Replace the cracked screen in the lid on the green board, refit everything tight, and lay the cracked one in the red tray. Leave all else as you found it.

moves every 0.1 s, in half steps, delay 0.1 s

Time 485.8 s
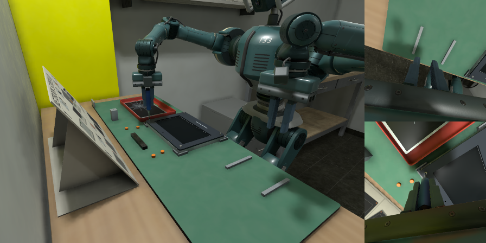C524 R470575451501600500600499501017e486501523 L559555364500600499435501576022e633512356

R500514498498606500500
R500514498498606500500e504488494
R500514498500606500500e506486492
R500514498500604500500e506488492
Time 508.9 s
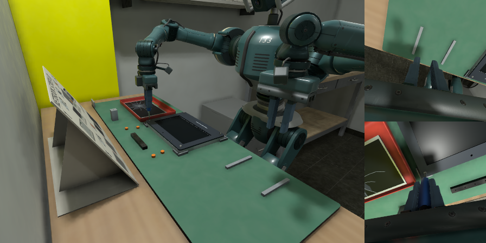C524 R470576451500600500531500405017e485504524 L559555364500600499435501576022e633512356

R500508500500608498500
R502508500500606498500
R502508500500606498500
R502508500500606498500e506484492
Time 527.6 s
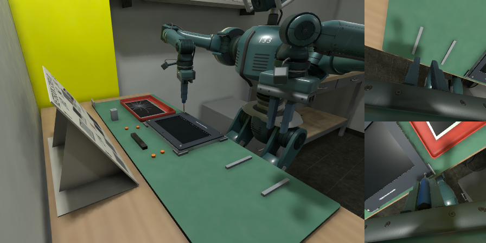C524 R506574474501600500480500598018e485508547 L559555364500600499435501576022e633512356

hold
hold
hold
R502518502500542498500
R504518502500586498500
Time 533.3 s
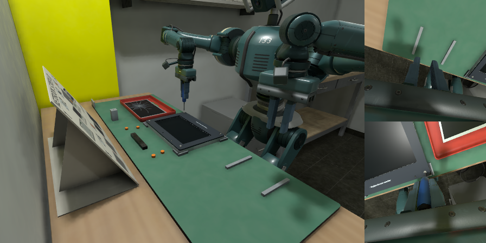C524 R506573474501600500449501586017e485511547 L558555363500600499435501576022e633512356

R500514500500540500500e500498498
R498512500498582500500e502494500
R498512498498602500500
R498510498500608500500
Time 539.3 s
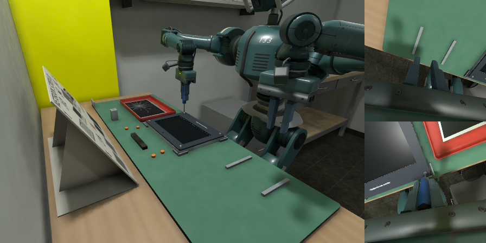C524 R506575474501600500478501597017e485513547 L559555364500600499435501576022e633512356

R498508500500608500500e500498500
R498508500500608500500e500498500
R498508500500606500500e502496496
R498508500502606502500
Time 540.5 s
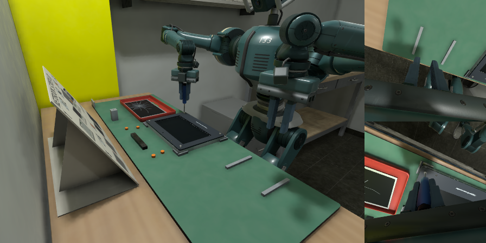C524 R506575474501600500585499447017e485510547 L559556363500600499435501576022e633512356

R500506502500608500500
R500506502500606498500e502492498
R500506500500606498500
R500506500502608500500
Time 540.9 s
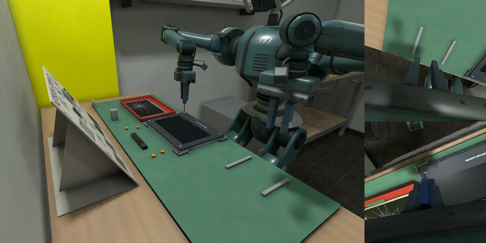C524 R506575474501600499531499405017e485509547 L559555364500600499435501576022e633512356

R500506500502608500500
R500506500500606500500
R500506500498606500500e502492500
R500506500498600500500
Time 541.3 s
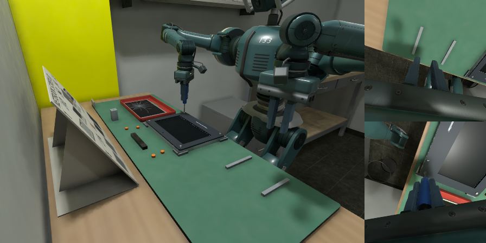C524 R506575474501600500455501411017e485508546 L559555363500600499435501576022e633512356

R500506500500564500500
R500506500500524498500
hold
hold
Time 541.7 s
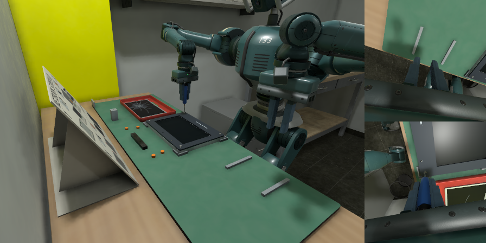C524 R506575474501600500419501441017e486507546 L559555363500600499435501576022e633512356

R500498500
R500490500500494500500
R500488500500458500500
R502494500500418500500
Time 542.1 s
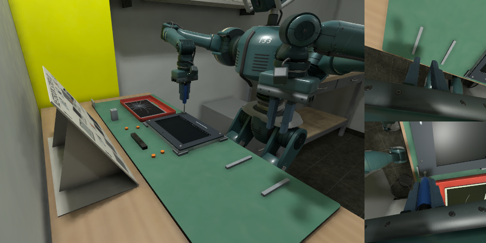C524 R506574474501600500423501437017e486507547 L558555363500600499435501576022e633512356

R500500500500400500500
R500500500500396500500e500500500
R500500500500396500500
R500500500500394500500
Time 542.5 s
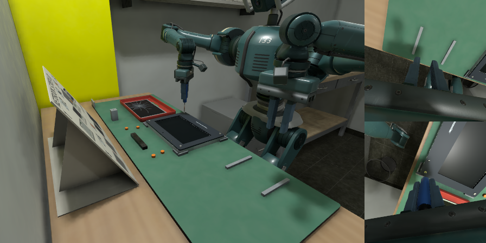C524 R506573474501600500476501403017e486508547 L558555363500600499435501576022e633512356

R500500500500396500500
R500500500500396500500
R500500500500394500500e500502500
R500500500500394500500
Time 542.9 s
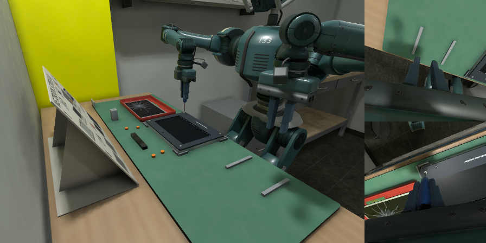C524 R506573474501600500560500420017e485510547 L558555363500600499435501576022e633512356

R500500500500396500500
R500500500500396500500
R500500500500396500500e500502500
R500500500500396500500
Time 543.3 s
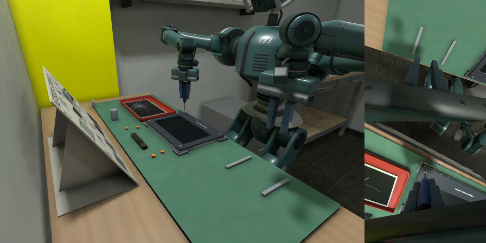C524 R506573474501600500597499477017e485511547 L558555363500600499435501576022e633512356

R500500500500396500500
R500500500500394498500
R500500500500396498500e500502500
R500500500500396500500
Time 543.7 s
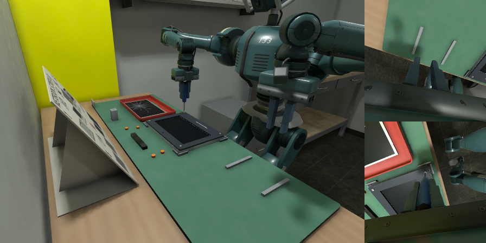C524 R506573474501600500585499553017e485512547 L558555363500600499435501576022e633512356

R500500500500396500500
R502500500500394500500
R500500500500394500500e500500500
R500500500500396500500
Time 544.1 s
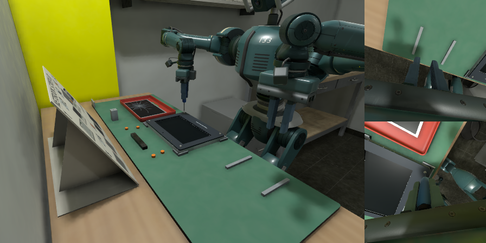C524 R506573474501600500523500597017e485513547 L558555363500600499435501576022e633512356

R500500500500396500500
R500502500500402500500
R500512500500438500500
R500518500500486502500
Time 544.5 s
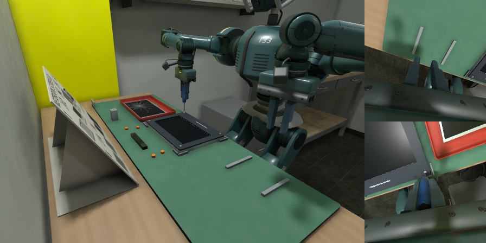C524 R506574474502600500449501586017e485514547 L559555363500600499435501576022e633512356

R500514500500540502500
R498510500500584500500e500494502
R498510500500604498500
R498510500500606500500
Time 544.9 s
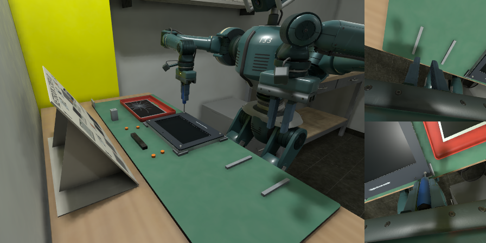C524 R506575474501600500468501595017e485514547 L559555364500600499435501576022e633512356

R498510500500606500500
R498510500500608500500
R498510500500608500500e500498500
R498510502500606500500e502496498
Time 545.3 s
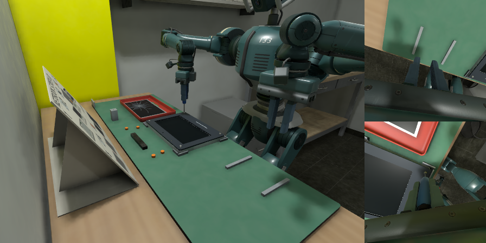C524 R506575474501600500545500589017e485514547 L559555364500600499435501576022e633512356

R498510502500606500500e502498498
R498510502500608500500e500502500
R498510502502608500500e500498496
R500510502502608500500
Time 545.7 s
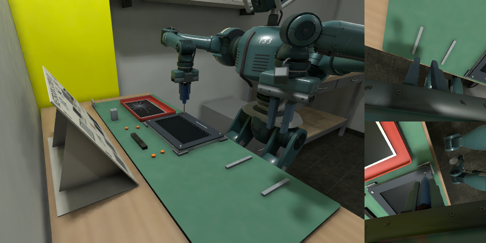C524 R506575474502600499597499522017e485513547 L559555363500600499435501576022e633512356

R500510502502608500500
R500510502500606500500
R500510502500606500500
R500510502502608500500e500494496
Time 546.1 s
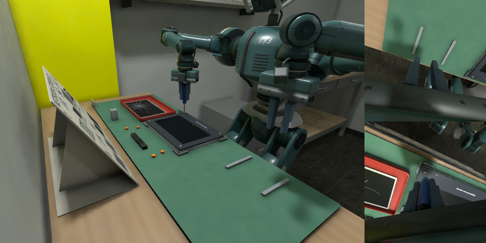C524 R506575474501600499589499455017e485513547 L559555363500600499435501576022e633512356

R500510500502608500500
R500510502500608500500
R500510502500606500500
R500510500500606498500
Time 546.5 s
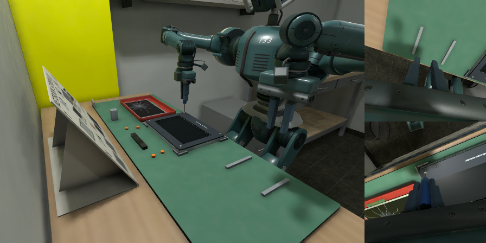C524 R506575474500600500531500405017e485511547 L559555363500600499435501576022e633512356

R500510500500606498500e500498500
R500510500500608500500e500494498
R500510500500608500500e500498498
R500510500500600500500e500500498
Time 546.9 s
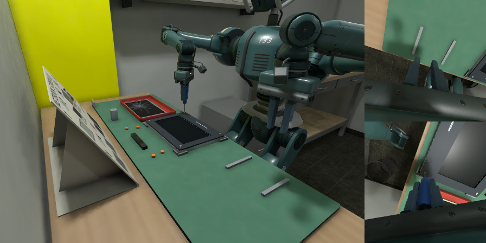C524 R506575474501600500455500411017e485510547 L559555364500600499435501576022e633512356

R500510500500562500500
R500510500500524500500
hold
hold
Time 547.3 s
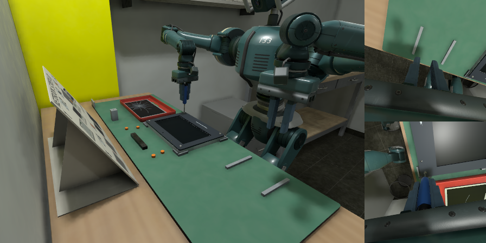C524 R506575474501600500419501441017e485510547 L559555364500600499435501576022e633512356

R500500500
R500490500500494498500
R500488500500458498500
R500494500500418500500
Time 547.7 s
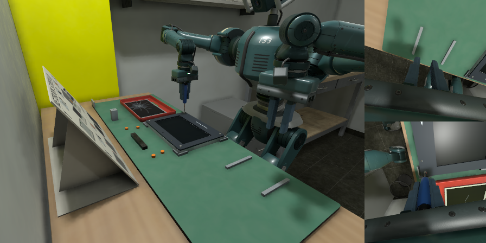C524 R506574474501600500423501437017e485510547 L558555363500600499435501576022e633512356

R500500500500400500500
R500500500500396500500e500498500
R500500500498396500500
R500500500498394500500
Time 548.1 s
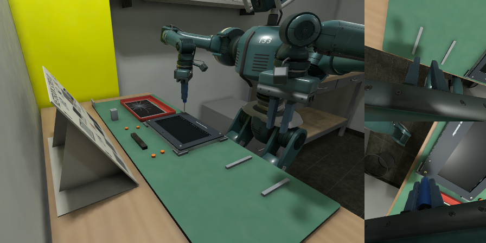C524 R506573474501600500486500401017e485510547 L558555363500600499435501576022e633512356

R500500500500396500500
R500500500500396500500
R500500500500394500500e500502500
R500500500500394500500
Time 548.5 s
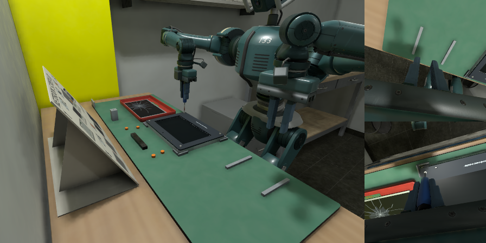C524 R506573474501600500560499420017e485512547 L558555363500600499435501576022e633512356

R500500500500396500500
R500500500500396500500
R500500500500396500500e500500498
R500500500500396500500
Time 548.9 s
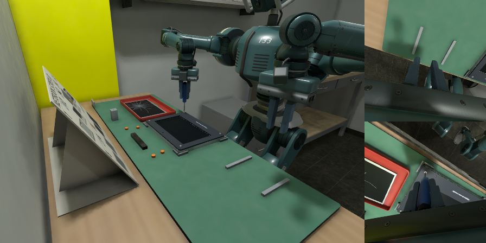C524 R506573474501600500599499486017e485513547 L558555363500600499435501576022e633512356

R500500500500394500500
R500500500500394500500
R500500500500396500500e500502500
R500500500500396500500
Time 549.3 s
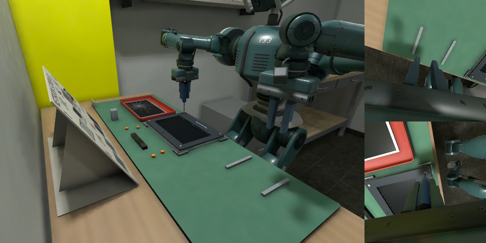C524 R506573474501600500579499561017e485514547 L558555363500600499435501576022e633512356

R500500500500396500500
R500500500500396500500
R500500500500396500500e500502500
R500500502500396500500
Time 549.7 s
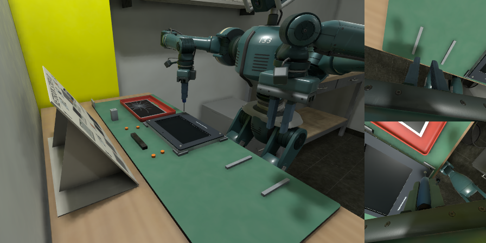C524 R506573474501600500513500599017e485515547 L558555363500600499435501576022e633512356

R500500502500394500500
R500502500500402500500e500502500
R500510500502438500500
R500518500502484500500
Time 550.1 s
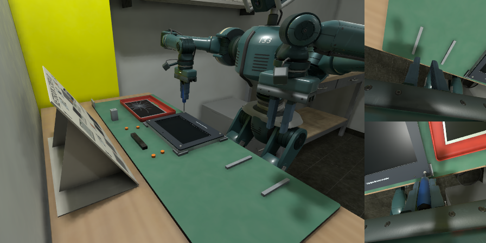C524 R506574475501600500442501581017e485516547 L559555363500600499435501576022e633512356

R500516500500540500500
R500514500498584500500
R498514498500604500500
R498514498500608500500e500498498
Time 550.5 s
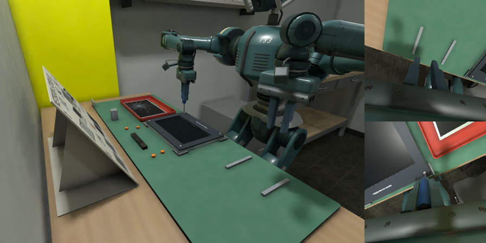C524 R506575475501600500487500599017e485516547 L559555364500600499435501576022e633512356

R498514500498606500500 Le502500500
R498514500498606500500
R498514500500608500500
R498514500500608500500
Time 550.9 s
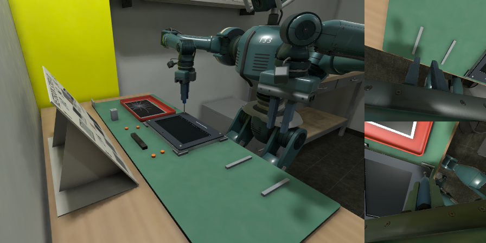C524 R506575474501600500561499579017e485515547 L559555364500600499435501576022e633512356

R498514500500608500500
R498514500500606502500
R498514500500608502500
R498514502500608500500e500500504
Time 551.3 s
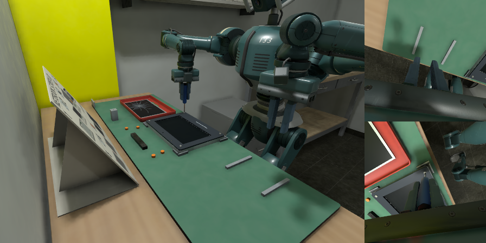C524 R506575474501600500597499523017e485515547 L559555364500600499435501576022e633512356

R498514502500608500500e500498504
R498514502500606500500
R498514502502608500500
R498514502502608500500
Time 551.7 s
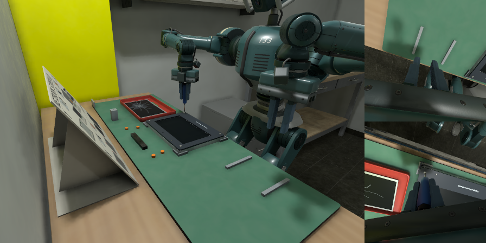C524 R506575474501600499585498447017e485515547 L559555363500600499435501576022e633512356

R500514502502608500500e500496496
R500514502502608500500
R500514502502606500500
R500514502502606500500
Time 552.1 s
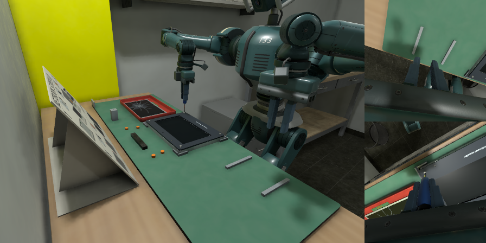C524 R506575474501600500522499402017e485513547 L559555363500600499435501576022e633512356

R500514502500608500500
R500514502500608500500
R500514502500606498500e502498496
R500514502502598498500
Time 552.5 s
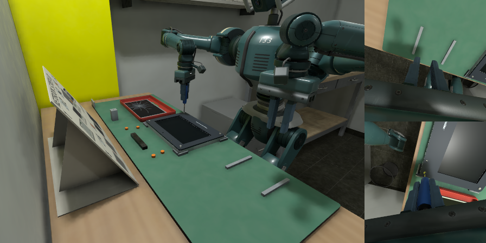C524 R506575474500600499446500416017e485514547 L559555364500600499435501576022e633512356

R500514500502564498500
hold
R500514502500506500500
hold
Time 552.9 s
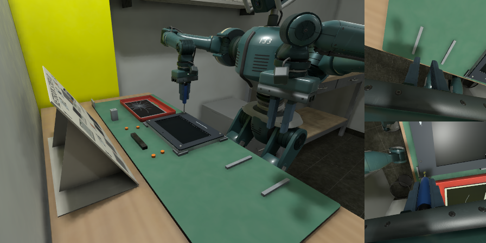C524 R506575474501600500419500441017e485513547 L559555364500600499435501576022e633512356

hold
R500502500
R500490500502494498500
R500488500500458500500
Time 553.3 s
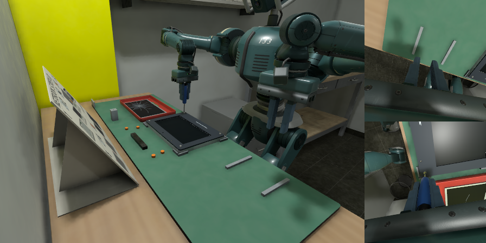C524 R506574474501600500419501441017e485513547 L558556363500600499435501576022e633512356

R502494500500418500500
R500500502500398500500
R500500500500396500500e500498498
R500500500500396500500
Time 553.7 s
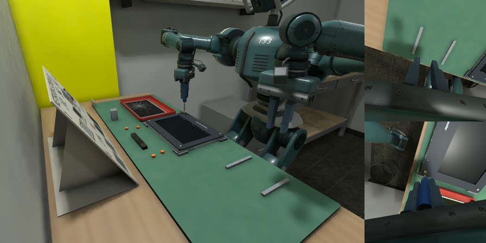C524 R506573475501600500476500403017e485513547 L558555363500600499435501576022e633512356

R500500500500396500500
R500500500500396500500
R500500500500396500500
R500500500500396500500e500502500
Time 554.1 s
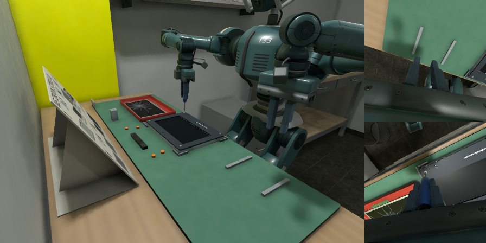C524 R506573474501600500543500410017e485514547 L558555363500600499435501576022e633512356

R500500500500394500500
R500500500500394500500
R500500500500394500500
R500502500500396500500e500500500
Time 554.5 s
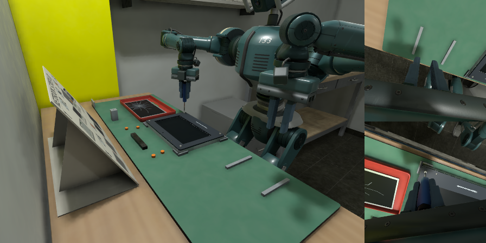C524 R506573474501600500595499468017e485515547 L559555363500600499435501576022e633512356

R500500500500396500500
R500500500500396500500
R500500500500396500500
R500500500500394500500
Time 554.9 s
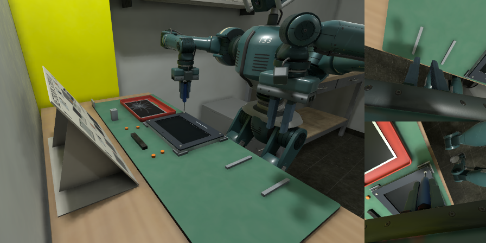C524 R506573474501600500590499544017e485516547 L558555363500600499435501576022e633512356

R500500500500396500500e500500502
R500500500500396500500
R500500500502396500500
R500500500502396500500
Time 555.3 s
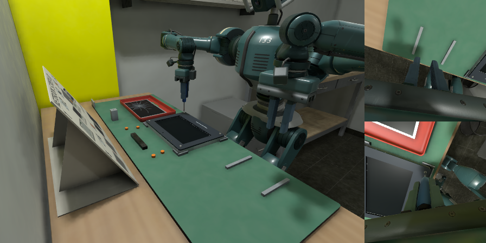C524 R506573475501600500523500597017e485517547 L559555363500600499435501576022e633512356

R500500500500394500500e500500502
R500500500500396500500
R500502500500402500500
R500510500500438500500
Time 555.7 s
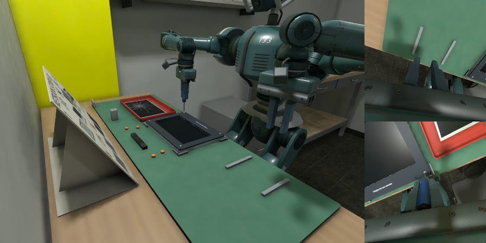C524 R506573474501600500449501586017e485517547 L559555363500600499435501576022e633512356

R500518500500486500500
R500516500500540500500
R500510500500582500500e500496500
R498510500500602498500
